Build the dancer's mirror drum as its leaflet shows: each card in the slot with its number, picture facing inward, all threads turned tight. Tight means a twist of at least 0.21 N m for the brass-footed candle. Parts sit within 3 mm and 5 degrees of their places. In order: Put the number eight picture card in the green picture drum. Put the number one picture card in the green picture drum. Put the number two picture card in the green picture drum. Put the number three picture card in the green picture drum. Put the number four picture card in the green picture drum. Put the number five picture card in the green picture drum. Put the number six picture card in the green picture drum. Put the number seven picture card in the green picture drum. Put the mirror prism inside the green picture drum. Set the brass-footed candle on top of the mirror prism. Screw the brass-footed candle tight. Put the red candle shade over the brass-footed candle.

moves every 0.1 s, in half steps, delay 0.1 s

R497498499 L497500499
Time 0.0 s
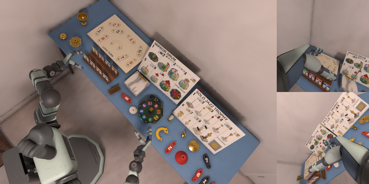C570 R536806299473492596586542527081t513490603i518589604m503590605r489590602e497774188 L445796399588546508506507400081t513510603i518411604m503411605r489410602e423745323

E490504
E465513
E431525
E399537
E381543
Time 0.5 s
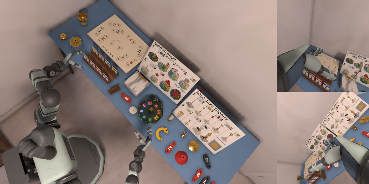C570 R536806299473492596586542527081t513490603i518589604m503590605r489590602e497774188 L445796399588546508506507400081t513510603i518411604m503411605r489410602e423745323

E381543
E401536
E436523
hold
hold
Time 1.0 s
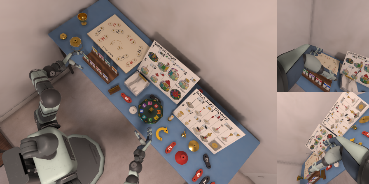C570 R536806299473492596586542527081t513490603i518589604m503590605r489590602e497774188 L445796399588546508506507400081t513510603i518411604m503411605r489410602e423745323

hold
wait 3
L498498499
R498490499e501492502 L498490499e502492501
R498476499e501478502 L498476499e502478501
R498460499e501462502 L496460499e502464501
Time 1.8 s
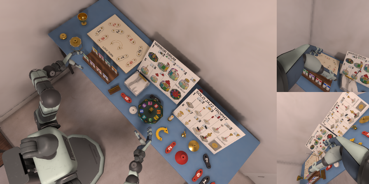C570 R537805299473492596586543527081t513490603i518589604m503590605r489590602e497773188 L445795399588546508506507400081t513510603i518411604m503411605r489410602e423744323

R496448499e499454502 L496450499e503458497
R496442499e498452501 L496444499e502456494
R498448499e499454502 L498450499e503458497
R498458499e501458502 L498456499e502458501
R498460499e503458503 L498458499e503458503
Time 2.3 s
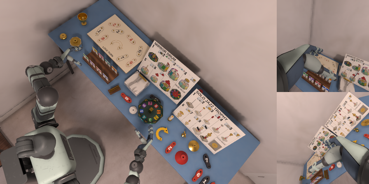C570 R536792299473492596586542528081t513490603i518589604m503590605r489590602e496762188 L445783399588546508506507400081t513510603i518411604m503411605r489410602e423733322

R498464499e506460502 L498464499e502458507
R498476499e508472502 L498478501e501468511
hold
hold
hold
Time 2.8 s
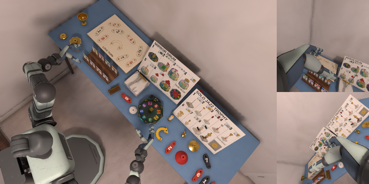C570 R537786299473492596586542527081t513490603i518589604m503590605r489590602e497754188 L445776399588546508506507400081t513510603i518411604m503411605r489410602e423724323

hold
R496498499
B502501504
B507505513
L497500501 B513509525
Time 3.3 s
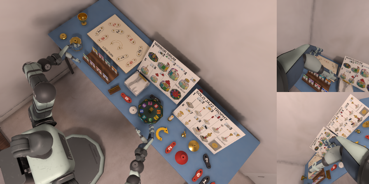C570 R536786300473492596586542528081t513490603i518589604m503590605r489590602e497754188 L444776400588546509506507400081t513510603i518411604m503411605r489410602e423725324

B520514538
B525519551
B530523560
B534527569
B537529574
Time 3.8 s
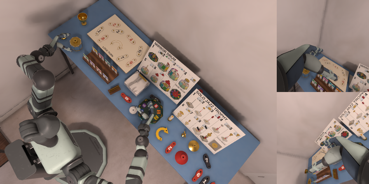C570 R535786336457492590580543542081t513490603i518589604m503590605r489590602e513754215 L427776419585546524523507403081t513510603i518411604m503411605r489410602e420725338

B538530578
B539530579
B539530578
B536528574
B533526568
